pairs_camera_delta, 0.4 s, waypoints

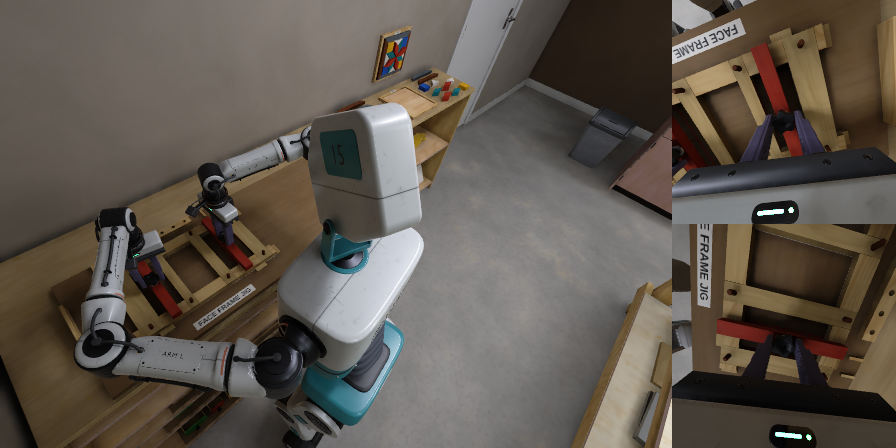R -362 41 1105, -11 65 76, -76 -55 36, 40. L -532 159 980, -10 64 76, -82 38 -43, 39. Base. Camera 984, 11 -64 -76

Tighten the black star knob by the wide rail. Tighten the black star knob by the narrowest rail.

R: position x=+1 y=-1 z=+1 rotation rx=-0.5 ry=+4.1 rz=+4.1 grip=+15 | L: position x=+0 y=-1 z=+0 rotation rx=-0.6 ry=+3.7 rz=+4.4 grip=+15 | base forward=+0 left=+0 turn_left=+0.0
